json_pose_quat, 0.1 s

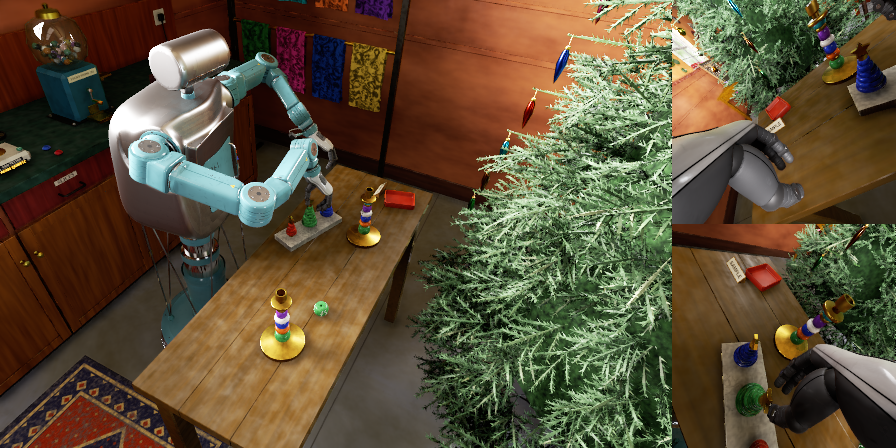R 439 45 132, -34 -3 -94, 93 10 -34, 24, tips 14 29 123, 23 68 126, 7 68 125. L 401 347 104, 0 0 -100, -100 0 0, 30, tips 15 -24 124, 24 -69 126, 6 -69 125. Base. Camera 704 -1074 1010, -12 76 -64, 98 21 6
{"right": {"position": [0.439, 0.045, 0.132], "rotation": [0.118, -0.660, -0.731, 0.128], "gripper": 0.024, "thumb": [0.014, 0.029, 0.123], "index": [0.023, 0.068, 0.126], "middle": [0.007, 0.068, 0.125]}, "left": {"position": [0.401, 0.347, 0.104], "rotation": [0.002, -0.707, 0.707, 0.001], "gripper": 0.030, "thumb": [0.015, -0.024, 0.124], "index": [0.024, -0.069, 0.126], "middle": [0.006, -0.069, 0.125]}, "base": [0.000, 0.000, 0.000]}

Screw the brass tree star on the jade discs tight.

{"right": {"position": [0.434, 0.061, 0.132], "rotation": [0.118, -0.659, -0.731, 0.129], "gripper": 0.028, "thumb": [0.014, 0.025, 0.125], "middle": [0.007, 0.069, 0.125]}, "left": {"thumb": [0.015, -0.023, 0.124], "middle": [0.007, -0.069, 0.125]}}
